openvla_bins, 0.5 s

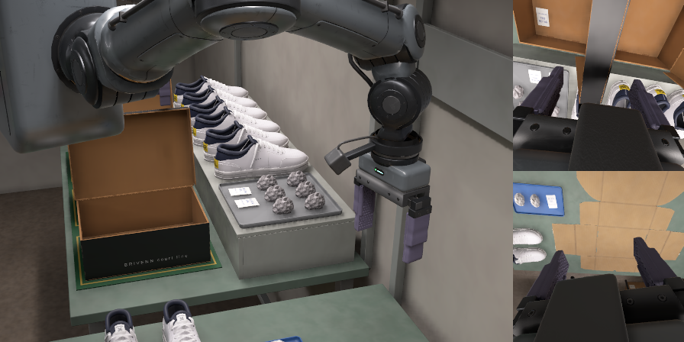R 187 93 957, 0 91 42, 52 35 -78, 94. L -268 -215 1912, 0 91 41, -28 -40 87, 94. Base. Camera 1004, 0 -91 -42

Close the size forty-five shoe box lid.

128 128 128 128 128 128 255 141 182 104 142 126 132 254 128 128 128
